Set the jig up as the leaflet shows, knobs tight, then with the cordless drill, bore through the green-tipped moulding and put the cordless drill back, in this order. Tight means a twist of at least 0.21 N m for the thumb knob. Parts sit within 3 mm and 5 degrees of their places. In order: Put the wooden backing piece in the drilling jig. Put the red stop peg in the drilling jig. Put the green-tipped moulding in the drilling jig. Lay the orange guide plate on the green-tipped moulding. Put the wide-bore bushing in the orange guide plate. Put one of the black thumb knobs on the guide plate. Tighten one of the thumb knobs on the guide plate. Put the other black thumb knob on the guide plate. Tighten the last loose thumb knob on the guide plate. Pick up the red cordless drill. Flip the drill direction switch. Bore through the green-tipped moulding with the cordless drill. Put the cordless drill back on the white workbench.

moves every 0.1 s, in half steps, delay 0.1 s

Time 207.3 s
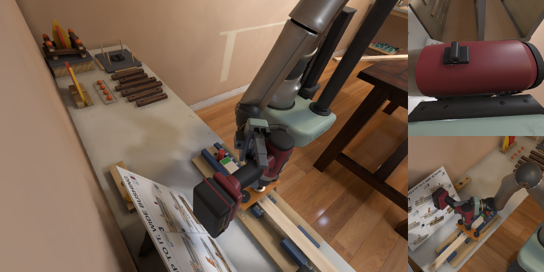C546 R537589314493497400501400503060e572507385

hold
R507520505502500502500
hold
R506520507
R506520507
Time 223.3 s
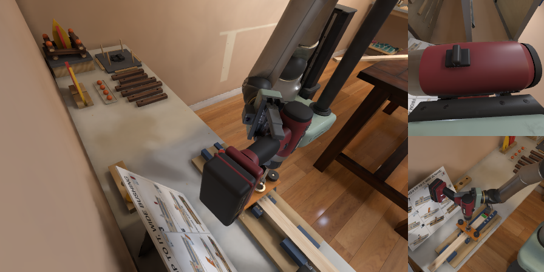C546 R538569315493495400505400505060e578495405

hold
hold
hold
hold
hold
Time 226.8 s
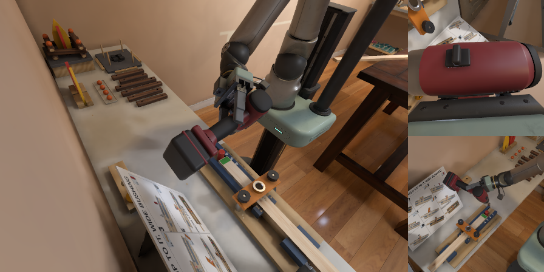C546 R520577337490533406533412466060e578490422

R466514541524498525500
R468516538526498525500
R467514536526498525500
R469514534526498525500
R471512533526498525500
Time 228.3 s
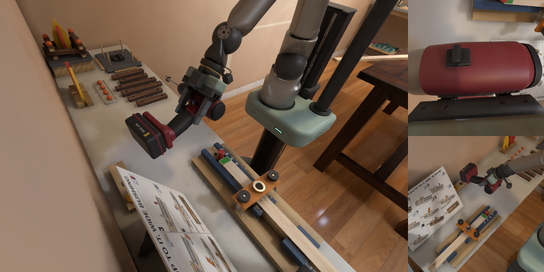C546 R495594363458578453572497431060e579489426

R474508531527496527500
R476510528529496526500
R474512531529498526500
R476512528527496527500e480506492
R474512531527496527500e472508496
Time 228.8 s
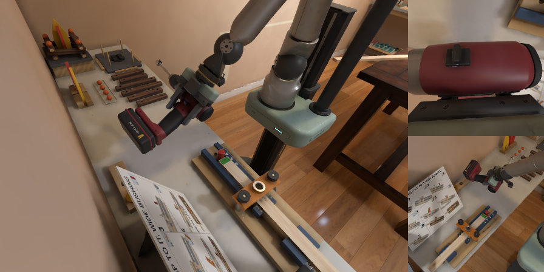C546 R487599371442576472572532438060e579491419

R473510533526496525500
R476512530528494524500
R474512531527496527500
R473514535527496527500
R473516535527496527500
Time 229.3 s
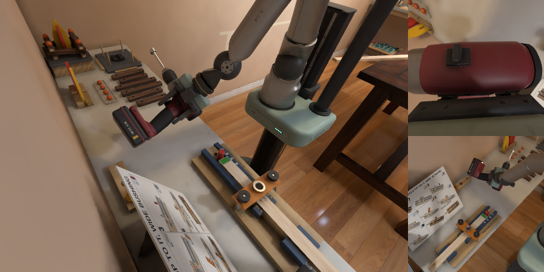C546 R479605379426566488563562453060e572493413

R472518537527496527500
R472518537527496527500
R472518539527496527500
R470520540527496527500e462546435
R471522542527496529500
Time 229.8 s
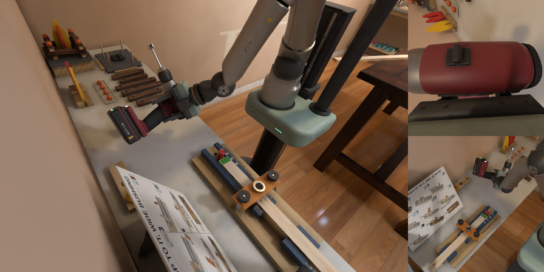C546 R470612389413549499548584476060e563501400

R471522542525496529500
R469524546525498527500
R469526544525498527500
R471526542525496527500
R476532536522496526500e450598444
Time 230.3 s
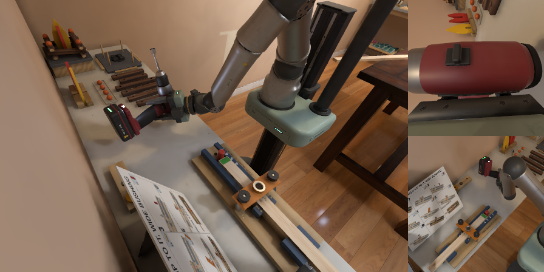C546 R461620401403525504525597500060e548519381

R482536529517498521500
R491534514509500512500
R497528507503500505500
R500520500
R502512500
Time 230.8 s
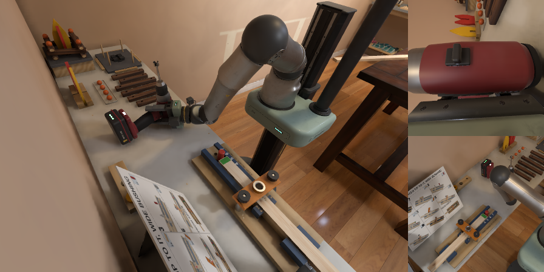C546 R457631406401514504515598512060e538540371

R502504502
hold
hold
hold
hold
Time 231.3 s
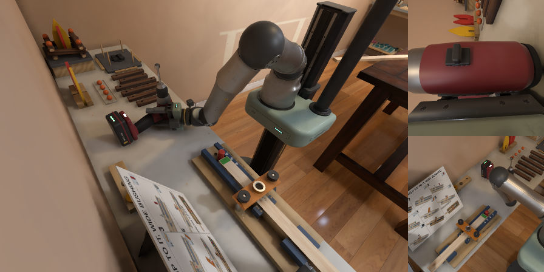C546 R457633406401513504514598511060e536543370

hold
hold
hold
hold
hold
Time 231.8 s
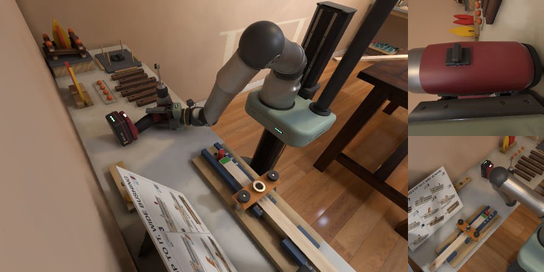C546 R457633406401513504514598511060e537543371

hold
hold
hold
hold
hold
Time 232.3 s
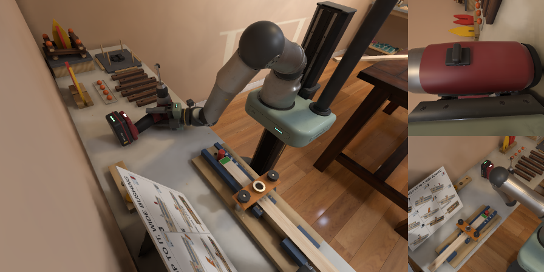C546 R457633406401513504514598511060e537543371

hold
hold
hold
hold
hold
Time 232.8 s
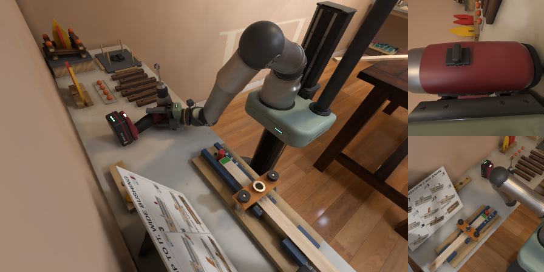C546 R457633406401513504514598511060e537543371

hold
hold
hold
hold
hold
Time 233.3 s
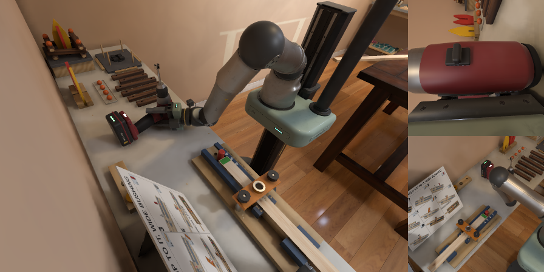C546 R457633406401513504514598511060e537543371

hold
hold
hold
hold
hold
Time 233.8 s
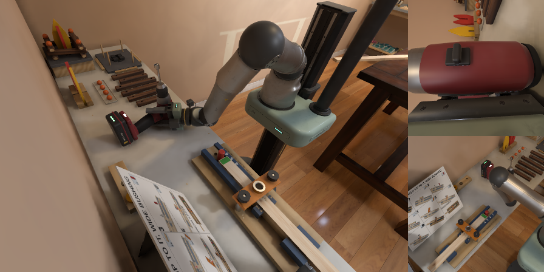C546 R457633406401513504514598511060e537543371

hold
R500500500500500500510
R500500500500500500506
hold
hold
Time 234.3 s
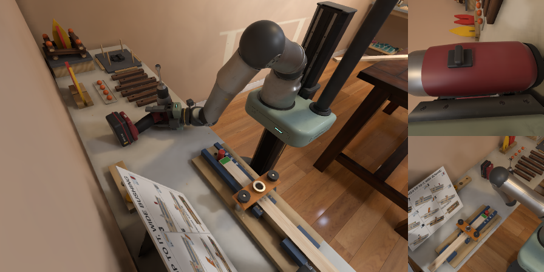C546 R457632406401513505513599511067e537543371

R502504502502500500507
hold
R500502500500500498508
R500498500
hold
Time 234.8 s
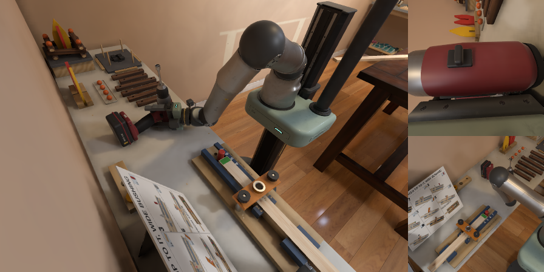C546 R457632406401513505513598511082e537543371

R500498500
hold
R501500504500508500500
R501500506500516502500
R502498508500524502500
